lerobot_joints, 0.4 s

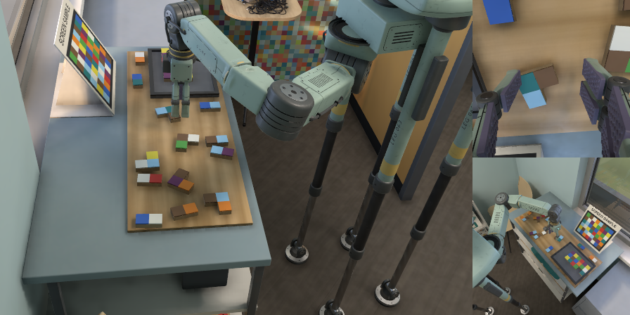R joints -43 100 78 119 75 95 120, 620 -130 69, 1 0 -100, 30 95 0, 66. Torso joints 583. Base. Camera 943 936 879, -32 -68 -66, -93 35 9
{"j1.pos": -42.6, "j2.pos": 100.4, "j3.pos": 78.2, "j4.pos": 118.6, "j5.pos": 75.5, "j6.pos": 95.0, "j7.pos": 120.0, "grip.pos": 55, "t1.pos": 583.2, "forward.pos": 0.0, "left.pos": 0.0, "turn_left.pos": 0.0}

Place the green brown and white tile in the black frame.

{"j1.pos": -53.9, "j2.pos": 97.6, "j3.pos": 78.0, "j4.pos": 118.6, "j5.pos": 77.9, "j6.pos": 96.7, "j7.pos": 134.4, "grip.pos": 55, "t1.pos": 583.2, "forward.pos": 0.0, "left.pos": 0.0, "turn_left.pos": 0.0}
